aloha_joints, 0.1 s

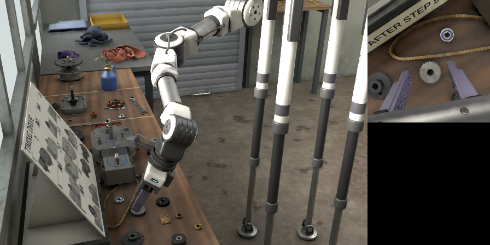R joints -39 80 -100 59 -121 85 110, 576 587 43, 47 -5 -88, -11 -99 0, 56. Torso joints 635. Base. Camera 491 1485 690, -3 -90 -43, -100 3 0
[-0.676, 1.392, -1.747, 1.036, -2.110, 1.480, 1.927, 0.51, 0.635, 0.000, 0.000, 0.000]

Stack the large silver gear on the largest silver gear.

[-0.682, 1.379, -1.753, 1.020, -2.116, 1.466, 1.927, 0.51, 0.635, 0.000, 0.000, 0.000]
